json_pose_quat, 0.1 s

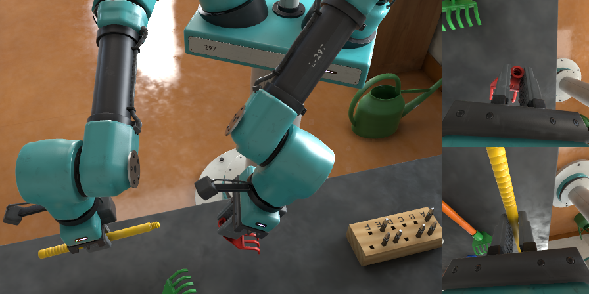R 809 -131 857, -13 8 -99, -85 -52 7, 13. L 714 66 857, 11 -48 -87, -94 -33 6, 17. Camera 1173 196 1544, -66 -21 -72, -31 95 1
{"right": {"position": [0.809, -0.131, 0.857], "rotation": [0.001, -0.868, 0.492, 0.074], "gripper": 0.013}, "left": {"position": [0.714, 0.066, 0.857], "rotation": [0.170, 0.792, -0.555, 0.191], "gripper": 0.017}}

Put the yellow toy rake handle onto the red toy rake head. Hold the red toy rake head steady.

{"right": {"position": [0.805, -0.127, 0.872], "rotation": [0.002, -0.826, 0.553, 0.108], "gripper": 0.000}, "left": {"position": [0.712, 0.066, 0.867], "rotation": [0.225, 0.757, -0.566, 0.237], "gripper": 0.000}}
